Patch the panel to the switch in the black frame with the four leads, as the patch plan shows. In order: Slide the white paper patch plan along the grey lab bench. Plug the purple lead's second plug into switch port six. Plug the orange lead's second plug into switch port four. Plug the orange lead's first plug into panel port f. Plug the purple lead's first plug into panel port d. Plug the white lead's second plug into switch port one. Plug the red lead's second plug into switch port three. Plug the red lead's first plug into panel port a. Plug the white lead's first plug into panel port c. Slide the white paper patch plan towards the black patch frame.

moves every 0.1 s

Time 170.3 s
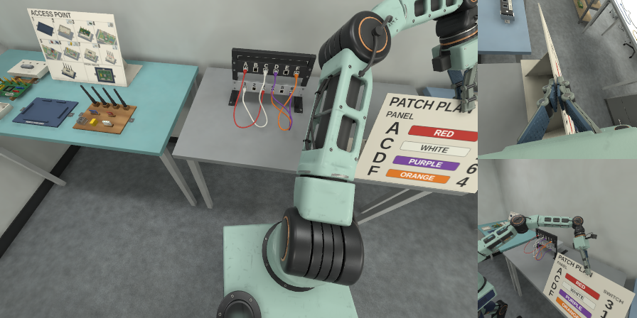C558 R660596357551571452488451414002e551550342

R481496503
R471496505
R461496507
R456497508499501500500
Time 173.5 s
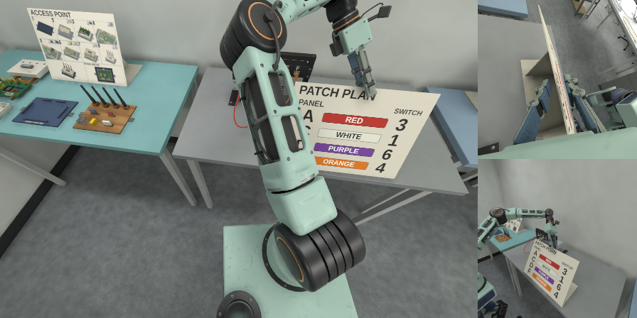C558 R593593372551571451488449415030e503543337

R486477514502501501500
R490471512505501504500e510489497
R500468506508500508500e517480493
R516467496511500512500
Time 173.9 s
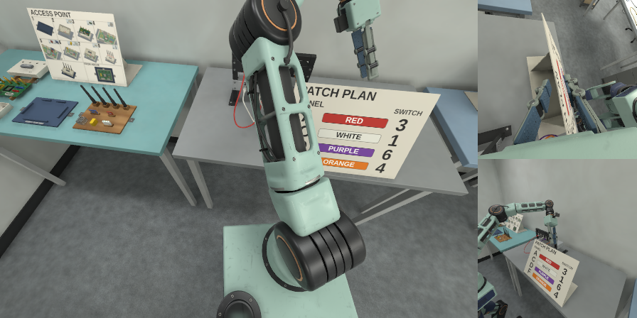C558 R591580376545579457491456410030e508538335

R531468486513500514540
R542473480513500514540
R546478478512500512540
R545482478510500510540
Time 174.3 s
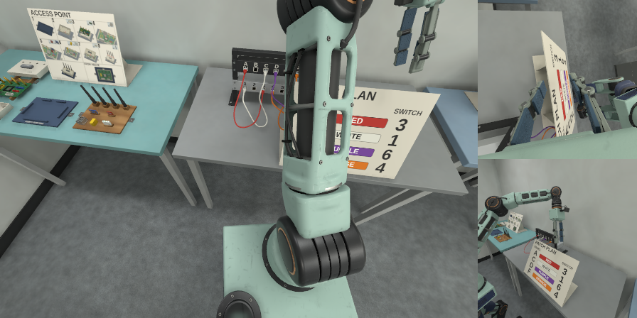C558 R609569368527592473498473404059e525525328

R542485479508500508500
R531490485505500505500
R520494490503500502500
R509497496
